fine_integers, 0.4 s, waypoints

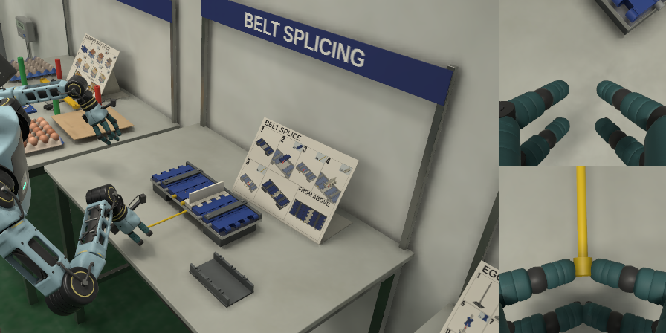R 426 -4 35, 49 22 -84, 41 -91 0, 7, tips 19 -11 108, 19 12 109, -19 6 107, -19 -5 107. L 371 430 169, 49 -13 -86, -25 -97 0, 22, tips 18 19 131, 19 -19 131, -19 -20 131, -19 19 131. Base. Camera 333 -1264 1003, 28 82 -49, 96 -29 6
42647,-410,3510,-28431,-6023,-8333,697,1854,-1117,10828,1857,1200,10873,-1857,567,10726,-1857,-541,10726,37087,42984,16890,29420,-3789,8040,2179,1843,1890,13129,1857,-1909,13079,-1857,-1953,13134,-1857,1928,13090,0,0,0

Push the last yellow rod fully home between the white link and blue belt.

44795,530,3300,-28609,-5804,-8176,50,1853,-628,10467,1857,311,10303,-1857,-91,10253,-1857,115,10253,37093,43000,16884,29424,-3791,8044,2244,1843,1887,13132,1857,-1938,13087,-1857,-1944,13139,-1857,1979,13107,10,1,3
